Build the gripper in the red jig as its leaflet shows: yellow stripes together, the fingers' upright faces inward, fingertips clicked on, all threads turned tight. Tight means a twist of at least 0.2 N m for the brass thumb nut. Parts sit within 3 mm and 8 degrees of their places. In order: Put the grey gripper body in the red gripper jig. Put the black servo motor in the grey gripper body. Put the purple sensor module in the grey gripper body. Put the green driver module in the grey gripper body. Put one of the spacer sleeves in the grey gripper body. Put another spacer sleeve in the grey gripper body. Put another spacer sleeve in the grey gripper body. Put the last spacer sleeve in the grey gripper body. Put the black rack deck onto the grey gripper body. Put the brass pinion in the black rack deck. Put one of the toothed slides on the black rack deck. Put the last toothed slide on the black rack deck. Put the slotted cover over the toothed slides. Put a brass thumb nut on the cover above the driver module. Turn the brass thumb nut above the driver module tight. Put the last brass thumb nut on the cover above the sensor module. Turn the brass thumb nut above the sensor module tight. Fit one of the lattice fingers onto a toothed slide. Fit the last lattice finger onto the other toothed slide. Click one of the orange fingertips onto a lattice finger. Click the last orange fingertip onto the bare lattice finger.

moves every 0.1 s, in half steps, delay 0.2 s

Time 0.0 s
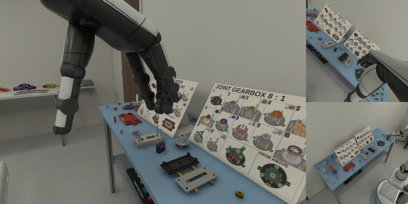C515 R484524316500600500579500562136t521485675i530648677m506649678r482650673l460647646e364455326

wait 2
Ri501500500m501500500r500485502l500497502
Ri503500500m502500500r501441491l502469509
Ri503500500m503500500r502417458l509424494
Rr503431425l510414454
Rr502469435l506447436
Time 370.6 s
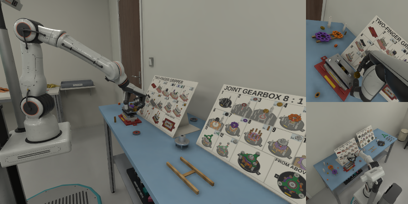C515 R471582487500600500575500567017t523540654i524593656m509563594r487558582l468559575e358471455

Rt501500500m499501505r500500503l501499505
Rm500501503l501499505
Rm500500502r500500503
Rr500500503l501500502
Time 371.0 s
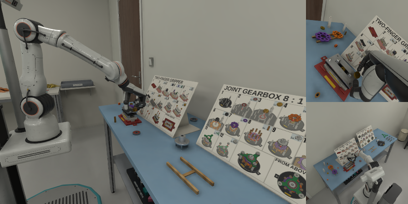C515 R471582487500600500574500567018t524539654i524595656m509562604r486557590l470556583e358471455

Rr500500503
R498498499500494500500
R498498499500486500500
R499498498500474500500r500500501
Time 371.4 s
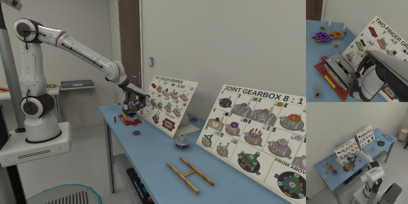C515 R471581487500600500573500568018t524539654i524595656m509562605r486557593l470556585e358471455

R500498500500464500500
R500498500501456502500
R498498501501450502500
R500498500501446502500
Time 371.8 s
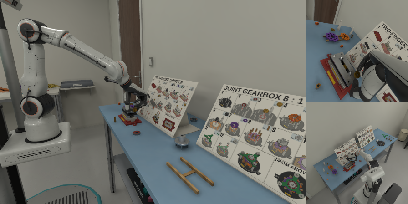C515 R471581487500600500558500582018t524539654i524595656m509562605r486557594l470556585e362471455

R500498500501448502500
R500500500501448504500
R498500501501448504500
R498500501501454502500
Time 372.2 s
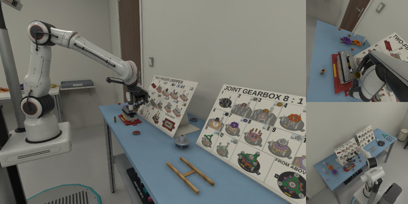C515 R471581487500600499522501598018t524539654i524595656m509562605r486557594l470556585e373474454

R498498501501462502500
R500498500501470502500
R500500500501480502500t500501500i500499500
R498500501501488502500t500507500i500493500
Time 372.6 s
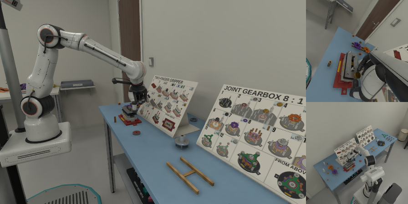C515 R471581487500600500489500599018t524539654i524595656m509562605r486557594l470556585e383477454

Rt500512500i501489501
Rt500507500i501493500
Rt500500499i500499499m500500499r500500499l500500499
Rt501505496i501493495m500500496r500500496l500500497
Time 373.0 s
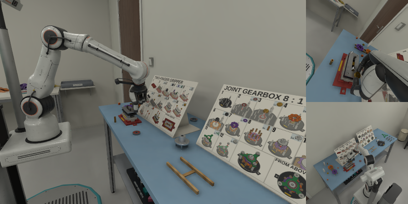C515 R471581487499600500481500598007t524547655i525588657m509562605r486557594l470556585e386478455

Rt502512493i503487492m500500495l501500496
Rt502514493i503486492m500500495r500500496l501501496
Rt502516494i503484493m500500495r500500496l501501496
Rm500500496r500500496
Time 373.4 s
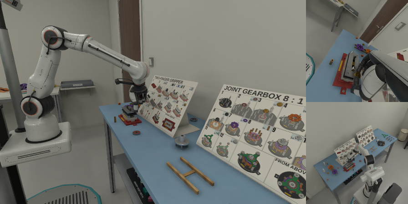C515 R471581487499600500482500598005t525548653i526587655m509562601r486557590l470556581e387479455

Rm500500496r500501496l500501497
Rm500500496r500501496l500501497
Ri502484492m500500496r499501496l500501497
Rm500500496r499501496l500501497
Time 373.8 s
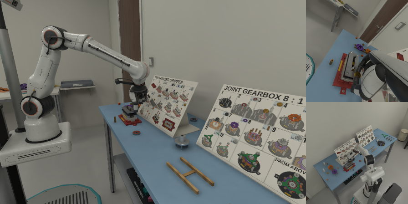C515 R471581487499600500482500598005t525548653i526587656m509562595r486557585l470557577e387479454

R498496499500506500500
R498496499500514500500m500501497r500502498l500501498
R498496499500518500500
R498496499500518500500
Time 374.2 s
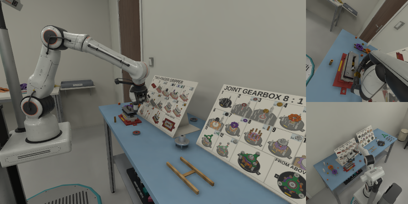C515 R471581487498600500487500599005t524548653i525587656m509562590r486559581l469559574e385478454

R499498498499518498500m500501500r499502499l500500499
R499498498499518498500
R499496498500518500500
R497498497500520500500
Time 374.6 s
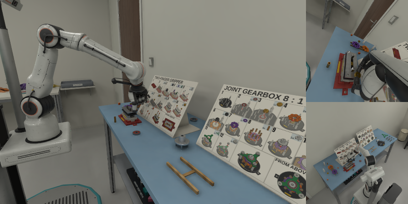C515 R471581487499600500499500600005t523548653i525587655m509563589r486560580l469559572e383477454

R499496498501520498500
R499496498501518498500
R499498498500518500500
R497498497500520500500
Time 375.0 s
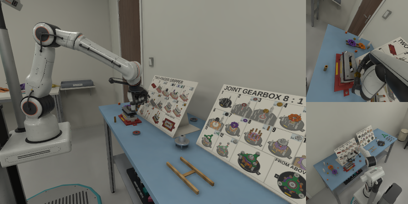C515 R471581487499600500513500599005t522548654i525587655m509564589r485561580l468559572e378475454

R499498496499516498500
R499498498499510498500
R499498498500506500500
R499498496500506500500
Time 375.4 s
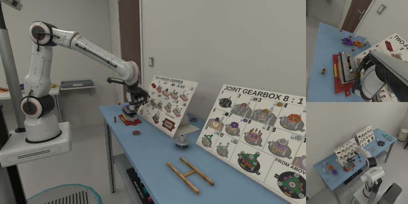C515 R471581487499600500525500597005t522548654i525587655m509564589r485561580l468559572e374474454

R499498496500508500500
R499498498500508500500t506515493i503484493
R498498499500498500500
hold
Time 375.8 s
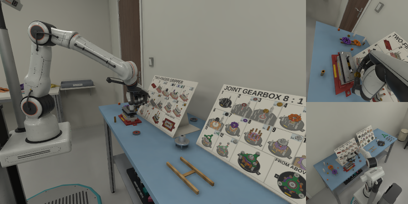C515 R471581487498600500529500596005t522548653i525587655m509564589r485561580l468559572e373474454

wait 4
Rt504509496i501490496
Rt501502499i500498499
Rt500499500i500501500
Rt500499500i500501500
Rt500498500i500501500
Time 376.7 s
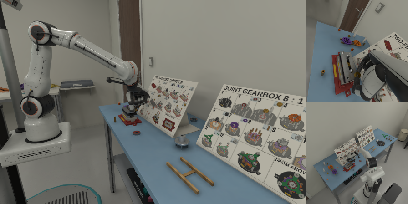C515 R471581487498600500527500596006t522548654i525587656m509564589r485561580l468559572e374474454

Rt501498500i500502500
Rt501493500i499506499m500499505r500498503l501498503
Rt501494501i499506500m500498510r501496505l500499505
Rt501495501m500498511r500498509l501498508
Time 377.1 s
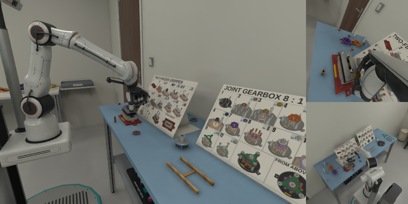C515 R471581487498600500527500596011t522545654i525591656m509564589r485561580l468559572e373474454

Ri500500501m500500509r500499506l501498506
Rt501499500m500500506l500500504
Rr500500503l501500502
Rm500500502r500500503l501499503
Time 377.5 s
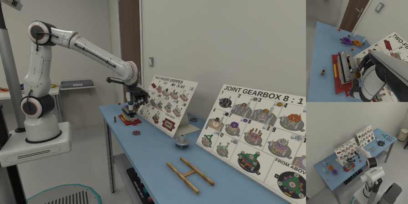C515 R471581487498600500527500596018t523539655i524595656m509562602r486558588l469556581e373474454

Rr500500503l501499503
Rr500500503
R500498500500496500500
R500498500500490500500
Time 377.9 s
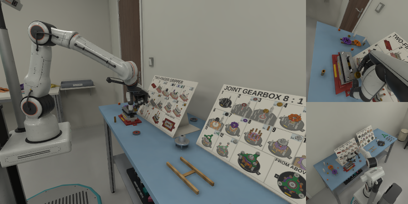C515 R471581487498600500527500596018t524539654i524595657m509562605r486557592l469556584e373474454

R500500500499482498500
R500500500499474498500
R502498501500468500500
R502500501501466502500
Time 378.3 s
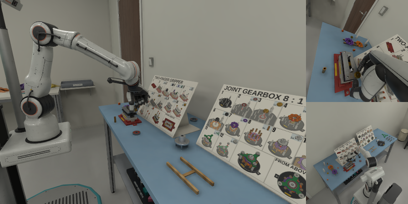C515 R471581487500600500514500599018t524539654i524595657m509562605r486558593l470556584e377475454

R500500500500470500500
R498500501500478500500
R498498501501486502500
hold
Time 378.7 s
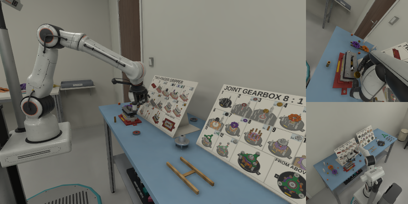C515 R471581487500600500494500600018t524539654i524595657m509562605r486558593l470556584e382477454

hold
hold
Rt500504500i500495500
Rt501510500i501490500
Rt500511500i501489500
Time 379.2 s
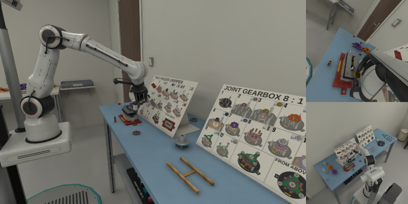C515 R471581487499600500490500599018t524539654i524594657m509562605r486558593l470556584e385478454

Rt501502499i501497498
Rt501505496i502493495m500500496r500500497l501500497
Rt502512493i503487491r500500496
Rt502514493i503485492m500500495r500500496l501501496
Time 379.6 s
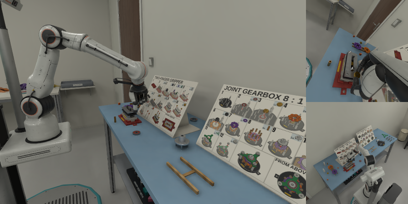C515 R471581487499600500490500599008t524546655i525588657m509562605r486558593l470556584e385478454

Rt501515494i502483493m500500495r500500496l501501496
Rr500500496
Rt501515494m500500496r500501496l500501497
Ri503484492m500500496r500501496l500501497
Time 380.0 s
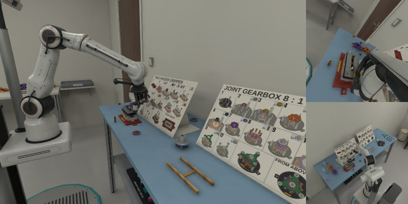C515 R471582487499600500490500599005t525547653i525587656m509562598r486557588l470557579e385478454

R498498499500502500500m500500496r500501496l500501497
R498498499500508500500m500500496r500501496l500501497
R497496497500516500500m500501496l500501497
R499496496499518498500r499502498
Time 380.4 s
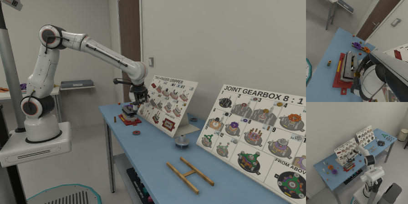C515 R471582487499600500492500600005t525547653i525586656m509562593r486558583l470558575e385478454

R499496498499518498500
R499498498499518498500m500501499r499502498
R499498496500518500500
R499496496500518500500
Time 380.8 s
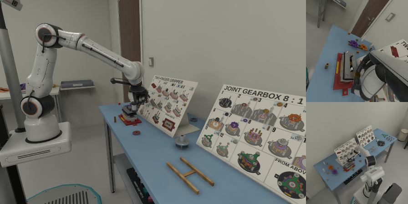C515 R471582487499600500505500600005t523548653i525586656m509563590r486560580l469559573e381476454

R499496498499518498500
R499496496499518498500
R499498496500520500500
R499498496500520500500
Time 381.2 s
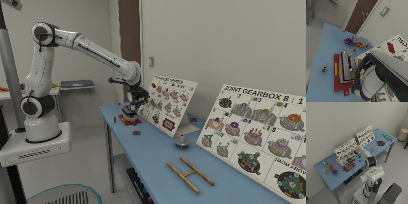C515 R471581487499600500518501598006t522548653i525586656m509564589r485561579l469559572e377475454

R499496496499518498500
R499498496499518498500
R499498496501520498500t506515493
R499496496501520498500
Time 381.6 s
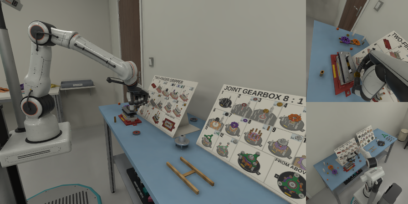C515 R471582487498600500533501594006t521548653i525586655m509564589r485561579l469559572e372473454

R499498496500518500500
R499498496500512500500
R499498496499508498500
R499498496499508498500
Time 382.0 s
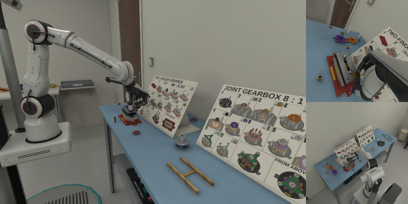C515 R471581487499600500543500590006t521548653i525586655m509564589r485561579l469559572e369473454

R499498496500508500500
R499498496500508500500
R499498496500508500500t507516493i503485493
R499498496500508500500
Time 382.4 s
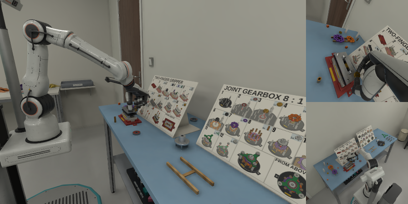C515 R471581487499600500548500588006t521548653i525586655m509564589r485561579l469559572e367472454

R499498496500508500500
R499498496499508498500
R499498496499506498500
R497498497500506500500
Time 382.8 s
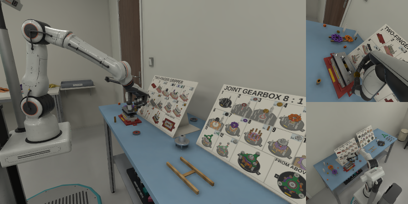C515 R471581487499600500552500585006t521548653i526586656m509564589r485561579l469559572e366472454

R499498496500510500500
R499498496500516500500
R497498497500516500500t508516493
R497498497500512500500
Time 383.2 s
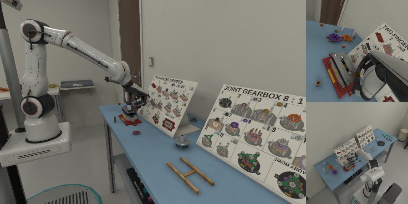C515 R471581487499600500557500582006t522548653i526586656m509564589r485561579l469559572e365472454

R499498498500510500500
R499498498500508500500
R499498496499508498500
R499498496499508498500
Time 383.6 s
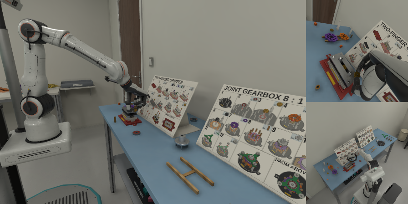C515 R471581487499600500563501578006t522548654i526586656m509564589r485561579l469559572e362471455

R498498499500508500500
R499498498500508500500
R499498496500508500500
R499498496500508500500
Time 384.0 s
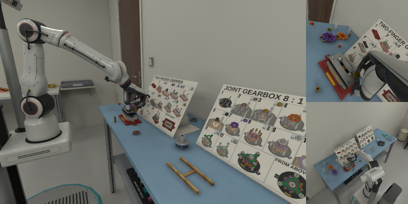C515 R471581487499600500567500575006t523548654i526586656m509564589r485561579l469559572e361471455

R499498498500508500500
R499498498500508500500t508516492
R499498496500508500500
R499498496500508500500
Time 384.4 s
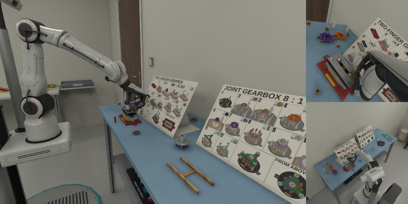C515 R471581487499600500570500572006t523548654i526586656m509564589r485561579l469559572e360471455

R499498498499508498500
R499498498499508498500
R498498499500510500500
R499498498500510500500
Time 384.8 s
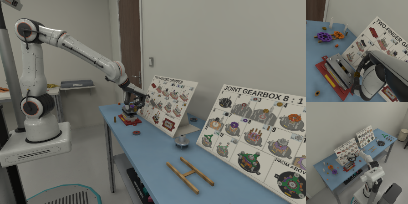C515 R471581487499600500573500569006t524547653i526586656m509564589r485561579l469559572e359471455

R499498498500510500500
R499498496500514500500
R497498497500516500500
hold
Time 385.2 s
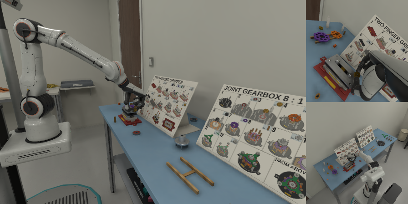C515 R471581486499600500578500563006t524547653i526586656m509564589r485561579l469559572e357471455

R498498501500498500500i502486494
R497500503500498500500
Rt504517493i502485494
hold
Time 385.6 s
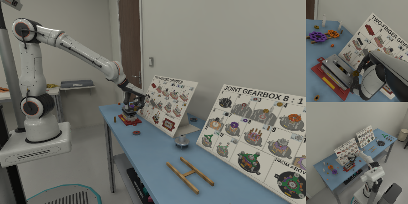C515 R472581485500600501579500561005t527549653i525586655m509564589r485561579l469559572e356471455

hold
hold
R498498501500500500500
hold
hold
